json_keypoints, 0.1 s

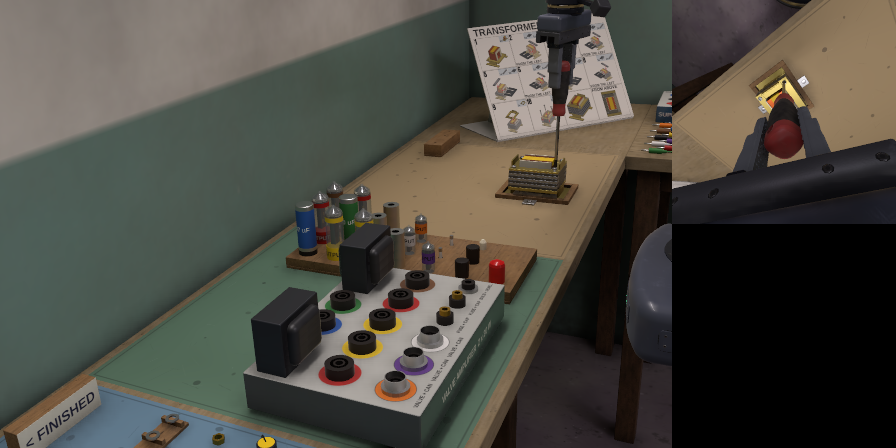R 366 -410 1038, 2 0 -100, 33 94 0, 32. Base. Camera 98 1006 1329, 44 -82 -37, -89 -45 -7
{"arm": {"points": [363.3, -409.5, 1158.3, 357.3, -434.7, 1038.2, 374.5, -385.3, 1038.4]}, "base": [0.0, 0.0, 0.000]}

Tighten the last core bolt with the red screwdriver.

{"arm": {"points": [363.4, -410.4, 1160.8, 369.4, -431.9, 1040.9, 363.2, -389.0, 1040.7]}, "base": [0.0, -0.1, 0.000]}
